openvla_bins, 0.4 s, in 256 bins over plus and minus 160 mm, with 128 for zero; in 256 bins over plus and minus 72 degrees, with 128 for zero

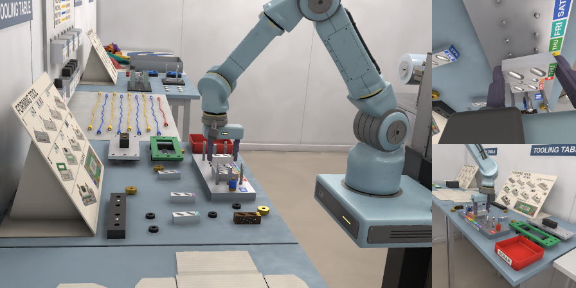R -11 33 1381, -7 96 27, 98 1 21, 57. Base. Camera 480, 7 -96 -27

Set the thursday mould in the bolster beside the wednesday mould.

127 133 132 128 128 127 169 128 128 128
